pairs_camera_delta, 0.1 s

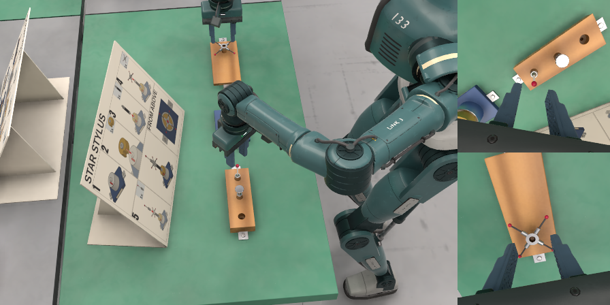R -17 -332 1790, 2 60 80, -100 8 -3, 46. L 19 9 1477, 2 59 80, -69 60 -42, 34. Base. Camera 1310, -2 -59 -80

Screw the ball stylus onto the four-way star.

R: position x=+1 y=+4 z=+5 rotation rx=-0.1 ry=+0.0 rz=+0.0 | L: position x=+0 y=+0 z=+0 rotation rx=-0.2 ry=-4.0 rz=-5.5
